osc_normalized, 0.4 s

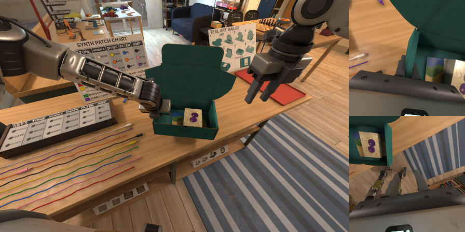R 437 -186 273, 1 1 -100, 33 -94 -1, 40. L 500 131 95, 47 3 -88, 3 -100 -1, 9. Base. Head 8 48. Camera 118 11 515, 66 9 -74, 14 -99 0

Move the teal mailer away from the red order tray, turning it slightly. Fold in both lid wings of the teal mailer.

[0.190, 0.069, -0.025, 0.013, -0.006, 0.434, 0.27, 0.086, 0.025, -0.313, 0.002, 0.001, 0.011, 1.00, 0.000, 0.000, 0.000, 0.000, 0.000]
